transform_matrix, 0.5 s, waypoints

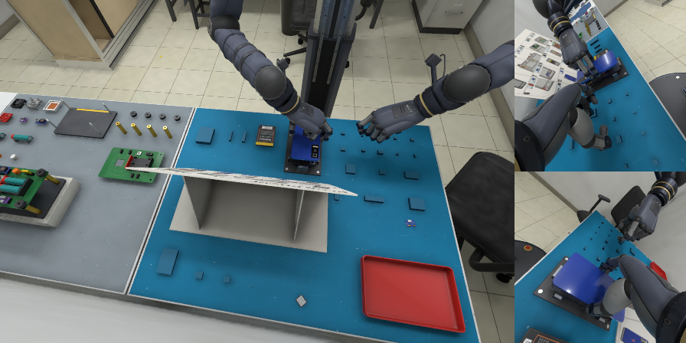R 340 -4 65, 0 0 -100, -13 99 0, 72, tips 16 4 125, 24 91 126, 6 91 125, -10 42 56, -22 42 51. L 309 180 85, -7 -2 -100, -28 96 0, 30, tips 16 -16 107, 16 -78 107, 6 -44 74, -10 -40 66, -21 -39 60. Base. Camera 804 9 649, -46 -18 -87, -27 96 -5
right matrix: -0.991 -0.134 0.004 0.340 -0.134 0.991 0.002 -0.004 -0.004 0.001 -1.000 0.065; gripper: 0.072; thumb: 0.016 0.004 0.125; index: 0.024 0.091 0.126; middle: 0.006 0.091 0.125; ring: -0.010 0.042 0.056; little: -0.022 0.042 0.051
left matrix: -0.956 -0.284 -0.068 0.309 -0.283 0.959 -0.022 0.180 0.071 -0.002 -0.997 0.085; gripper: 0.030; thumb: 0.016 -0.016 0.107; index: 0.016 -0.078 0.107; middle: 0.006 -0.044 0.074; ring: -0.010 -0.040 0.066; little: -0.021 -0.039 0.060
base: 0.000 0.000 0.000

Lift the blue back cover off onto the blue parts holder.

right matrix: -0.990 -0.142 0.001 0.352 -0.142 0.990 -0.005 -0.156 0.000 -0.006 -1.000 0.067; gripper: 0.057; thumb: 0.019 0.055 0.113; index: 0.022 0.065 0.124; middle: 0.005 0.065 0.120; ring: -0.010 0.041 0.057
left matrix: -0.925 -0.374 -0.062 0.316 -0.373 0.928 -0.021 0.167 0.065 0.004 -0.998 0.083; thumb: 0.016 -0.016 0.106; index: 0.016 -0.079 0.108; ring: -0.010 -0.040 0.067
base: 0.000 0.000 -0.001
